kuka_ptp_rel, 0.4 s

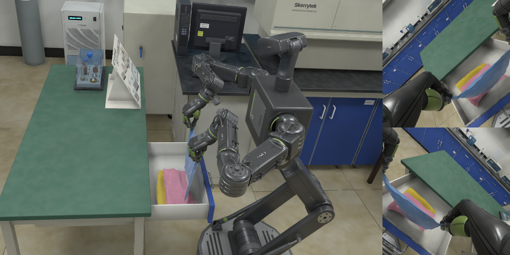R joints 83 47 -78 143 61 -96 86, 343 -125 954, -10 -1 -99, 99 10 -10, 0, tips 14 44 125, 21 51 126, 7 48 126, -10 43 56, -22 42 51. L joints 83 42 -80 142 58 -98 89, 347 99 950, -7 0 -100, -99 12 7, 0, tips 13 -43 124, 21 -50 126, 5 -47 125, -10 -43 56, -22 -42 51. Torso joints 384. Base. Camera 617 1334 1918, -15 -82 -55, -99 12 9

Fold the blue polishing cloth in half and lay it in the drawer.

R: PTP_REL {A1 -2.76, A2 0.72, A3 -3.12, A4 -2.12, A5 -6.81, A6 3.44, A7 -1.82}
R: GRIP(0.4)
L: PTP_REL {A1 -1.78, A2 0.64, A3 -3.66, A4 -2.48, A5 -5.91, A6 3.72, A7 -1.62}
